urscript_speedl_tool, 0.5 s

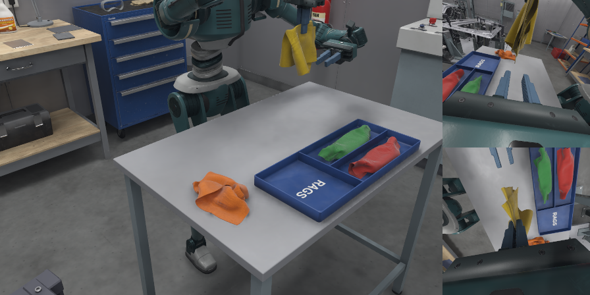R 241 295 1243, 0 100 1, 67 1 -74, 3. L 339 427 1336, -72 21 -67, -68 1 73, 25. Base. Camera 665, -1 49 87, 100 2 0

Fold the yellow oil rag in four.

speedl(in_tool([0.000, 0.000, 0.000, 0.00, 0.00, 0.00]), a=5) # right
rq_move(254) # right
speedl(in_tool([0.002, -0.002, 0.064, 0.00, 0.23, 0.00]), a=5) # left
rq_move(197) # left
set_base([0.000, 0.000, 0.000])
